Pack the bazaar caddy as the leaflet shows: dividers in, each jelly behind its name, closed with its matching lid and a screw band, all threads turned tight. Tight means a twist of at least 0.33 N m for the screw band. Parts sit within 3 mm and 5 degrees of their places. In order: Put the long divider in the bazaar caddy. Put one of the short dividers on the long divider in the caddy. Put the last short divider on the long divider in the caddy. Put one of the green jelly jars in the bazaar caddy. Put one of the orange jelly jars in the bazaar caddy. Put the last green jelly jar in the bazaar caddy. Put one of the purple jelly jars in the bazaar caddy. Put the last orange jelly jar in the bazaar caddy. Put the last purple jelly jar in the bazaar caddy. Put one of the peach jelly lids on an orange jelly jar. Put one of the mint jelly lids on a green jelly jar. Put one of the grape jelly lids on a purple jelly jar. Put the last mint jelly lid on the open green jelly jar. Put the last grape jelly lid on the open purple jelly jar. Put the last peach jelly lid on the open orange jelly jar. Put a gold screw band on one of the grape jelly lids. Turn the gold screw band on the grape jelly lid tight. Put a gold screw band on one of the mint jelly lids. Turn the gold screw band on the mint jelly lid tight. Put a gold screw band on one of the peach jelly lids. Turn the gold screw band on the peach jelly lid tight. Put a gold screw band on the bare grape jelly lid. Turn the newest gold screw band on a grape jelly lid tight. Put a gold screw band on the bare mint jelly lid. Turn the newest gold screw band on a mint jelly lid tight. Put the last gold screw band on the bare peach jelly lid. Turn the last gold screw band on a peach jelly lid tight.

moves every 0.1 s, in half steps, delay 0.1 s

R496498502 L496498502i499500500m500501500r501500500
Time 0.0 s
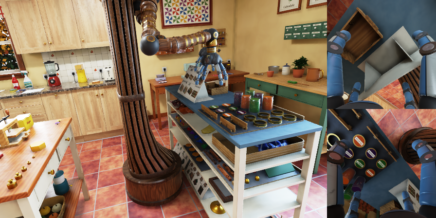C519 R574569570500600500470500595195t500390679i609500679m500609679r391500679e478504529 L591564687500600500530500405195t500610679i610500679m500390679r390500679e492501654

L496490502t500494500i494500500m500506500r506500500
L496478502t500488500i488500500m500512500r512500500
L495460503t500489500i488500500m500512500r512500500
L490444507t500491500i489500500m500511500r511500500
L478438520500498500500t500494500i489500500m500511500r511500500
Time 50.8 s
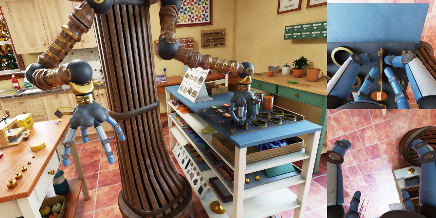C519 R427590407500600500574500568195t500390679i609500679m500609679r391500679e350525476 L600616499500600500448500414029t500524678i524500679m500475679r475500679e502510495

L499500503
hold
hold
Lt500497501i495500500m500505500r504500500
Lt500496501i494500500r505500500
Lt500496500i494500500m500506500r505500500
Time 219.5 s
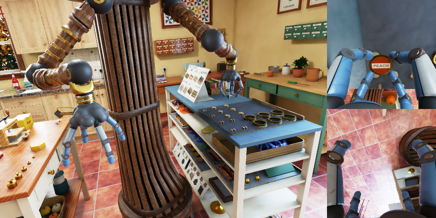C519 R427589407500600500574500568195t500390679i609500679m500609679r391500679e350525476 L612601589500600500586500449063t500541678i542500678m500458678r459500679e560506503

L547478618
L545478618
L538478619501498497500
L523478620
L506478617m501502500r503500499
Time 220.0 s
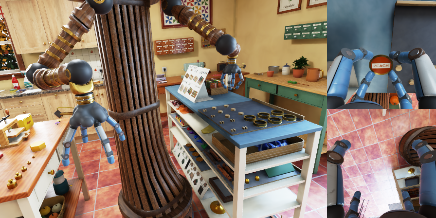C519 R427589407500600500574500568195t500390679i609500679m500609679r391500679e350525476 L624594621499600500587501450063t500541678i542500678m500458678r459500679e584513527

L485478619
L470476620502498499500
L462478619
L461478620501498497500
L461478620e533500600
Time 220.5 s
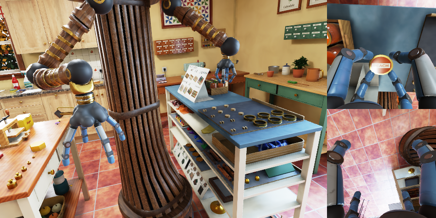C519 R427589407500600500574500568195t500390679i609500679m500609679r391500679e350525476 L620588654499600500587501451063t500541678i542500678m501458679r459500679e597517553

L461478620
L461480615502498499500
L463486607
L470500584
L479514557
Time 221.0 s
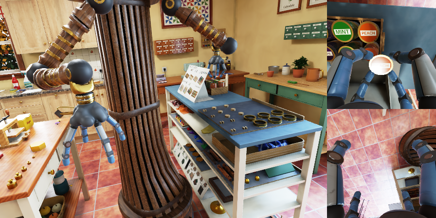C519 R428589407500600500574500568195t500390679i609500679m500609679r391500679e350525476 L610583686500600499588500452063t500541678i542500678m501458679r459500679e604517583

L490518529
L495516509m499503499
L497510499
hold
hold
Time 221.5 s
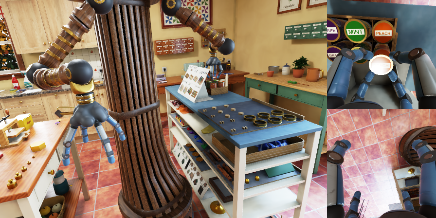C519 R428589407500600500574500568195t500390679i609500679m500609679r391500679e350525476 L607587694500600500588500452063t500541678i542500678m500458679r459500679e603518590

hold
hold
hold
L497498499
hold
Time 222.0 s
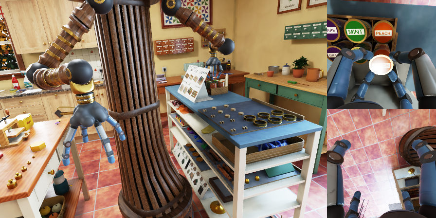C519 R428589407500600500574500568195t500390679i609500679m500609679r391500679e350525476 L607587694500600500588500452063t500541678i542500678m500458679r459500679e603518590

L497498499
hold
hold
L498512501
L497526499
L497538499
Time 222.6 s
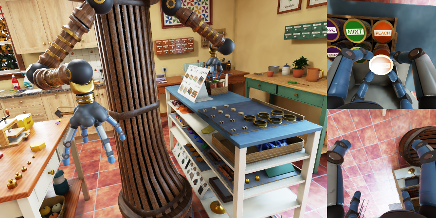C519 R428589407500600500574500568195t500390679i609500679m500609679r391500679e350525476 L607588693500600500588500452063t500541678i542500678m500458679r459500679e602518590

L498544501500498500500
L498538501e494506501
L498526501e497502499
L498516501
L497510499
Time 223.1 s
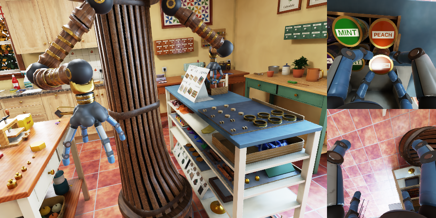C519 R428589407500600500574500568195t500390679i609500679m500609679r391500679e350525476 L607598693500600500588500453063t500541678i542500678m500458679r459500679e600521590

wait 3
Lt500499500m501502499r502500499
Li499500500m500501500r501500500
Lt500501500i501500500m500499500r499500500
Lt500501500i502500500m500498500r498500500
Lt500502500i502500500m500498500r498500500
Lt500503500i503500500m500497500r497500500
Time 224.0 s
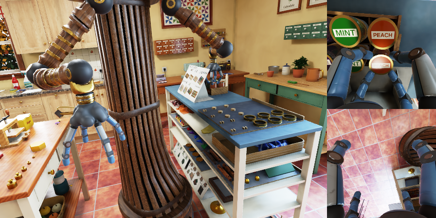C519 R428589407500600500574500568195t500390679i609500679m500609679r391500679e350525476 L607599693500600500588500453066t500542679i544500678m500456679r458500679e600521590

Lt500506500i505500500m500495500r493500500
Li504500500
hold
hold
Lt500501500
L498498501
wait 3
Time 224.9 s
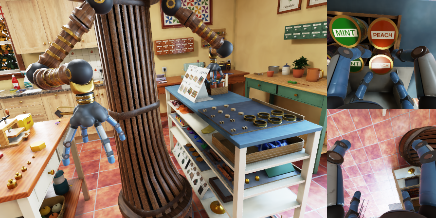C519 R428589407500600500574500568195t500390679i609500679m500609679r391500679e350525476 L607599693500600500588500453078t500549679i549500678m500452679r451500679e600521590

L497486499m500499500
L501472493
L506462472500502500500
L511462446
L519474415500502500500
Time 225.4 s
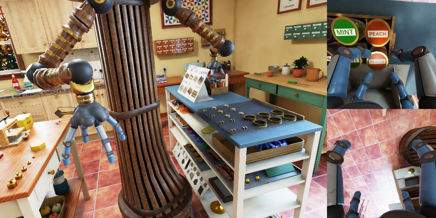C519 R428589407500600500574500568195t500390679i609500679m500609679r391500679e350525476 L608593689500600500588500452078t500549679i549500678m500451679r451500679e601520587

L523488393498502501500
L527498382498504501500e484494390
L528504379e478488388
L527506378498502501500e471488392
L528508379498504501500e466486394
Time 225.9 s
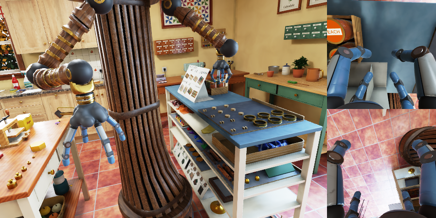C519 R428589407500600500574500568195t500390679i609500679m500609679r391500679e350525476 L615591658501600501587500451078t500549679i549500678m500451679r451500679e597519559

L530510380
L530510379498504501500
L530508379
L528508379498504501500
L530508379
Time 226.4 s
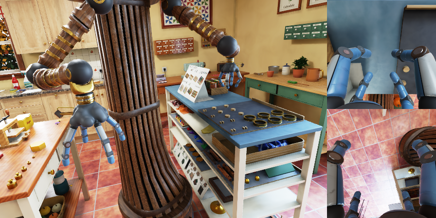C519 R428589407500600500574500568195t500390679i609500679m500609679r391500679e350525476 L624594624501600501585500448078t500549679i549500678m500451679r451500679e585514530

L530510380498502501500
L530510380498504501500
L529508381498504501500
L529508381498504501500
L530508380
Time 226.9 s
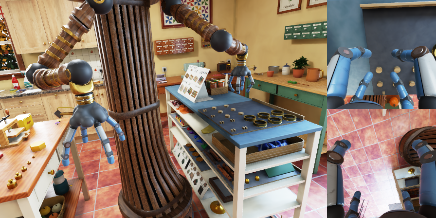C519 R427590407500600500574500568195t500390679i609500679m500609679r391500679e350525476 L632596589500600501584500445078t500549679i549500678m500451679r451500679e571506510

L530508380500502500500
L530508380498504501500e465468459
L529510381497504499500e470470466
L529510381499504498500
L529510386
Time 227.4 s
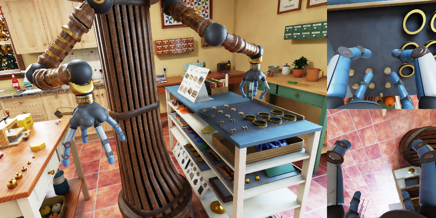C519 R427590407500600500574500568195t500390679i609500679m500609679r391500679e350525476 L640599555500600500582500443079t500549679i549500678m500451679r451500679e561498498

L528512393
L522522418497502499500
L516530446
L507528474497502499500
L501520493
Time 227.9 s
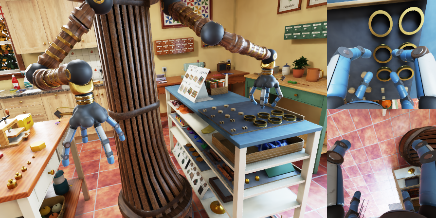C519 R427590407500600500574500568195t500390679i609500679m500609679r391500679e350525476 L646605532500600501581501441079t500549679i549500678m500451679r451500679e556497495

L499510503
hold
L499500503500500500500
hold
hold
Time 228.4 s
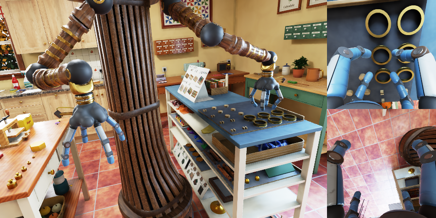C519 R427590407500600500574500568195t500390679i609500679m500609679r391500679e350525477 L646607531500600500581500441079t500549679i549500678m500451679r451500679e556498496

hold
hold
L501498506
hold
L503500505
L502500504
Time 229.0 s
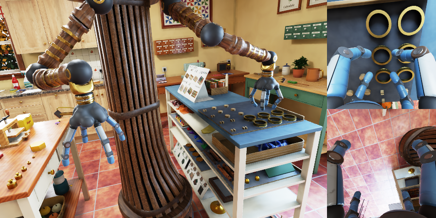C519 R427590407500600500574500568195t500390679i609500679m500609679r391500679e350525476 L646607531500600500581500441079t500549679i549500678m500451679r451500679e556498496

hold
hold
L499514503
L498532501e504510509
L499550503
L502558504
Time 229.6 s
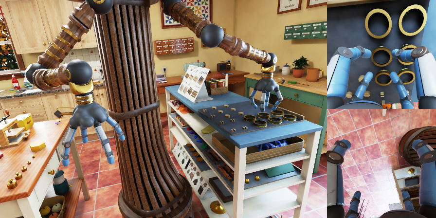C519 R427590407500600500574500568195t500390679i609500679m500609679r391500679e350525477 L646610531500600500581500441079t500549679i549500678m500451679r451500679e557499497

L499548503
L499526503
L499510503
L499502503
hold
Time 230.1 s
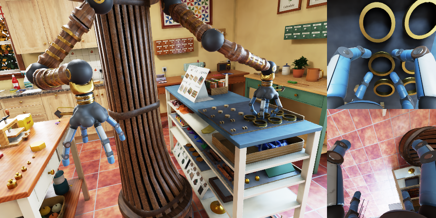C519 R427589407500600500574500568195t500390679i609500679m500609679r391500679e350525477 L646621531500600500581500441079t500549679i549500678m500451679r451500679e558505501

hold
Lt500498500i498500500m500502500r503500500
Lt500495500i496500500m500505500r505500500
hold
Lt500496500i496500500m500505500r505500500
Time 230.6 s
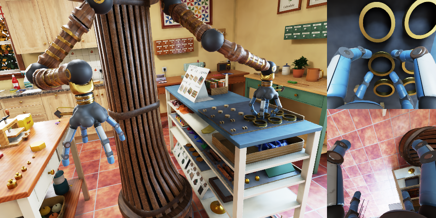C519 R427590407500600500574500568195t500390679i609500679m500609679r391500679e350525477 L646621531500600500581500441072t500546679i546500678m500453679r454500679e558505501

Lt500496500i496500501m500505500r504500500
Lt500501500i500500501m500499500r501500500
Lt500497499i497500499m500504499r505500499
Lt500494498i492500497m500509497r509500497
Lt500491497i488500496m500513496r513500496
Li489500496
Lr511500496
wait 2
L500484504
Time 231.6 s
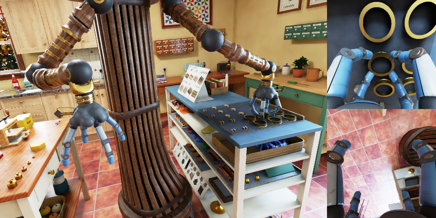C519 R427590407500600500574500568195t500390679i609500679m500609679r391500679e350525477 L646621531500600500581500441067t500543678i544500678m500456679r457500679e558505501

L500466509
L496452524
L492446548e505478488
L489452581e514486497
L485466605e523500511
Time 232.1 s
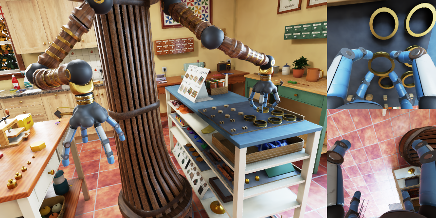C519 R427590407500600500574500568195t500390679i609500679m500609679r391500679e350525477 L645611537501600500581500441066t500543678i544500678m500456679r457500679e557501498

L484478622
L483482629501498502500
L483482629
L482482627500498500500
L482482627
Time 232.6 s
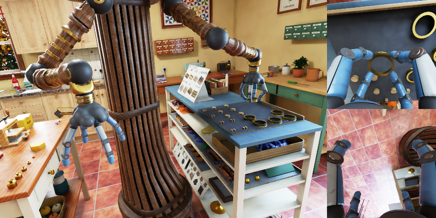C519 R427589407500600500574500568195t500390679i609500679m500609679r391500679e350525476 L641604569500600500581500441066t500543678i544500678m500456679r457500679e565504504

L480480628500498500500
L481482630e554516556
L481482630501498502500
L482482627501496502500
L482482627
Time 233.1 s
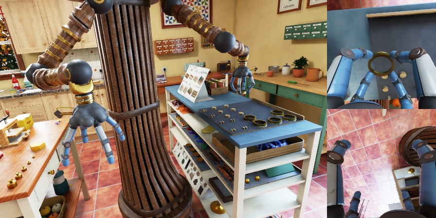C519 R427589407500600500574500568195t500390679i609500679m500609679r391500679e350525477 L635599604500600500582500443066t500543678i544500678m500456679r457500679e579509519

L482482627
L482482627
L480482628502498499500
L480482628
L482480627500498500500e546502598
